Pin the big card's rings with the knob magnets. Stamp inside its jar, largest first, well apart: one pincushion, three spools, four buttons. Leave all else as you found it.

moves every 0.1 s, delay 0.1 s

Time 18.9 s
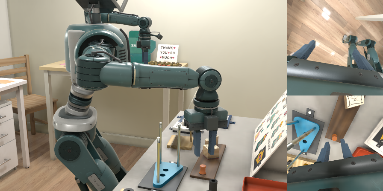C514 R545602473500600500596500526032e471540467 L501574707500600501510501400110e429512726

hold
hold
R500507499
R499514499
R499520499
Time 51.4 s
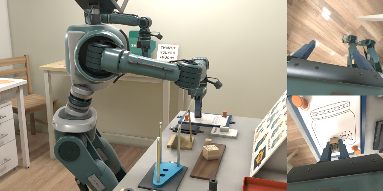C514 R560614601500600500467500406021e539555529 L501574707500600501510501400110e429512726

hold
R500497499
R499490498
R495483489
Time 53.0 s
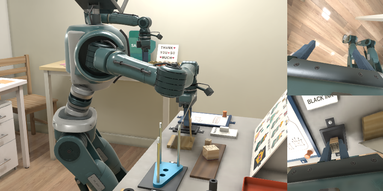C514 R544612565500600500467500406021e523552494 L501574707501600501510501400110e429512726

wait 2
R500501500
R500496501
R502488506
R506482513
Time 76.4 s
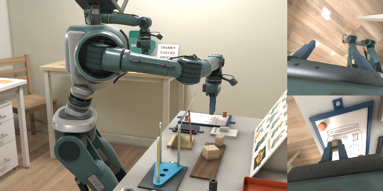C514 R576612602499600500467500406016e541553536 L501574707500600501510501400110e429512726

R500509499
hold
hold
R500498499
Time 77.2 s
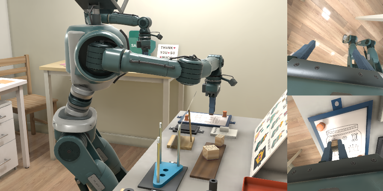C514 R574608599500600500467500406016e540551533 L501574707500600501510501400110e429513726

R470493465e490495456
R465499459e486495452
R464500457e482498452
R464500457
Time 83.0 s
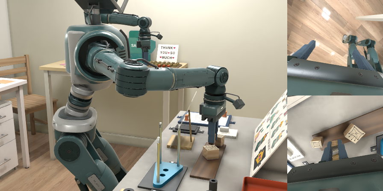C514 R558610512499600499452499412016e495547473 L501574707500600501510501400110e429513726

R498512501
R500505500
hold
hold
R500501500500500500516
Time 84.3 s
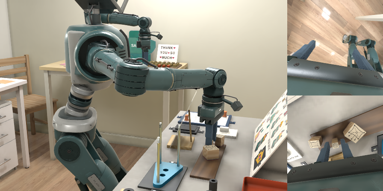C514 R558606512500600500452499412032e495545473 L501574707500600501510501400110e429512726

R513465506
R518469519500498500500
R520483535500496500500
R521496546500495500500
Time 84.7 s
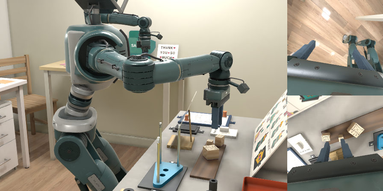C514 R565595520500600500455500411032e504544477 L501574707500600501510501400110e429512726

R521501550500495500500
R520503551500494500500e538499529
R520503551500494500500e536499532
R520505548500495500500
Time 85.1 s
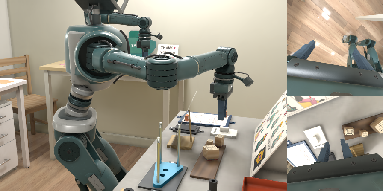C514 R572596538499600500461499408032e516544486 L501574707500600501510501400110e429513726

R518510544501496499500
R513516532500497499500
R507519517500498500500
R503515506
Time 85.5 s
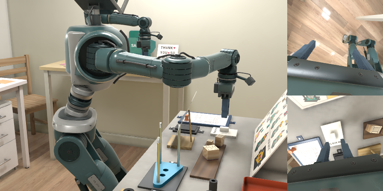C514 R579601555500600499466499406032e528547500 L501574707500600501510501400110e429513726

R500508501
hold
hold
hold
R500506499 Le500495501
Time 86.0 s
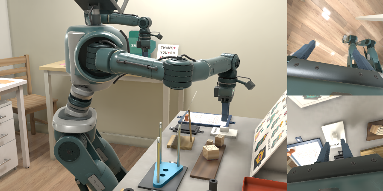C514 R579603555500600500467500406032e528548500 L501574707500600501510501400110e429513726

R500514499
R500520499
R500522499
R500519500
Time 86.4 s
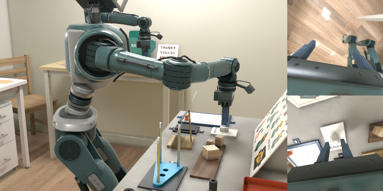C514 R579609555499600500467500406032e528550501 L501574707500600501510501400110e429512726

R500515500
R500508500
R500503500
hold
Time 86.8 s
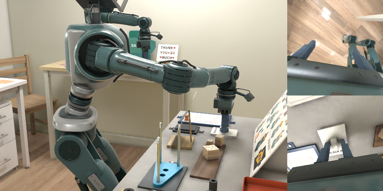C514 R579614555500600500467500406032e528551501 L501574707500600501510501400110e429512726

R500500500
R500500500500500500468
hold
hold
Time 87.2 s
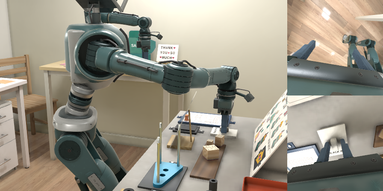C514 R579615555500600500467500406023e528551501 L501574707500600501510501400110e429512726

hold
hold
hold
R500498500
R500493500
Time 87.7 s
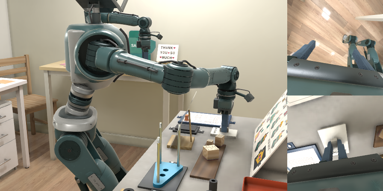C514 R579614555500600500467500406015e528551501 L501574707500600501510501400110e429512726

R498486501
R490480505
R480478510
R467485515
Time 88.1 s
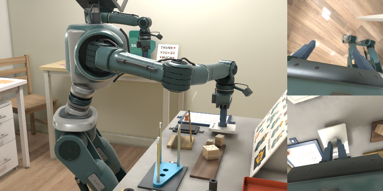C514 R574607557500600500467500406015e527549499 L501574707500600501510501400110e429512726

R456495518
R450500517
R449501513
R454503509
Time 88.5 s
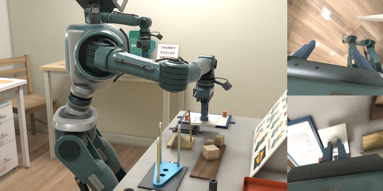C514 R555606563500600500467500406015e524549495 L501574707500600501510501400110e429512726

R462507505
R477511502e496503496
R490514501e498503498
R498513501
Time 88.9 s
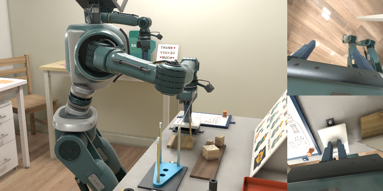C514 R544610565500600500467500406015e522551493 L501574707500600501510501400110e429512726

R500510500
hold
R500501500
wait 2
R500506500
R500511500
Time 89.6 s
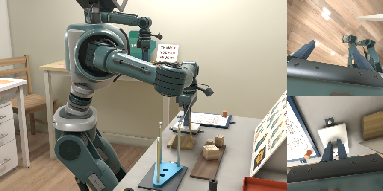C514 R544612565500600500467500406015e522552494 L501574707500600501510501400110e429512726

hold
R500511499
hold
hold
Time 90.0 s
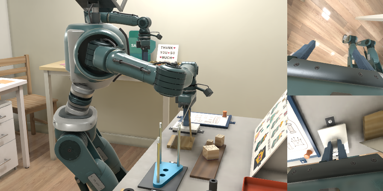C514 R544612565500600500467500406015e523552494 L501574707501600501510501400110e429511726

R501504499
R501499500
R501498500
hold
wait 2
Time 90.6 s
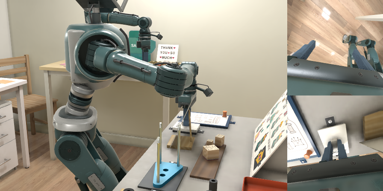C514 R544612565500600500467500406015e523552494 L501574707500600501510501400110e429512726

R501498500500500500540
R501498500500500500540
R500498500500500500540
R499500500500500500533
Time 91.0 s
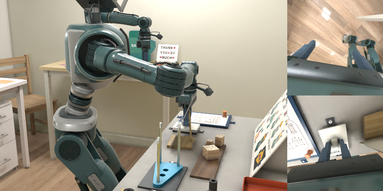C514 R544612565500600500467500406036e523552494 L501574707500600501510501400110e429512726

hold
hold
hold
hold
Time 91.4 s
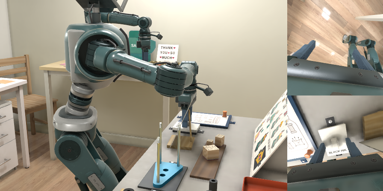C514 R544612565500600500467500406060e523552494 L501574707500600501510501400110e429512726

R500495500
R500486500
R500472502
R498459506
R495452515
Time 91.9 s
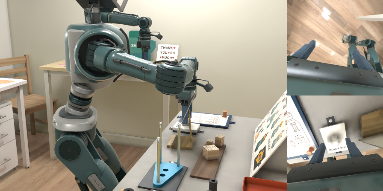C514 R544604566500600500467500406060e524548494 L501574707500600501510501400110e429512726

R491452527e519477522
R489460530
R491471525
R495484515
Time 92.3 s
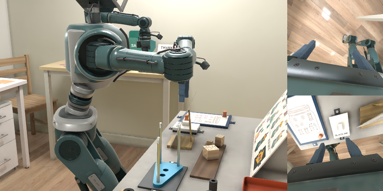C514 R540585576500600500467500406060e531539504 L501574707500600501510501400110e429512726

R498494507
hold
R500500500
hold
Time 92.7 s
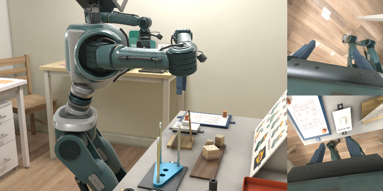C514 R539583579500600500466500406060e532539505 L501574707500600501510501400110e429512726

hold
hold
hold
hold
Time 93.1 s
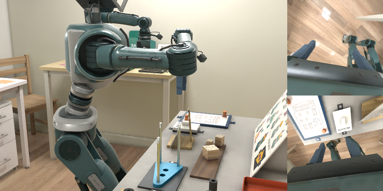C514 R539582579500600500467500406060e532539505 L501574707500600501510501400110e429512726

hold
hold
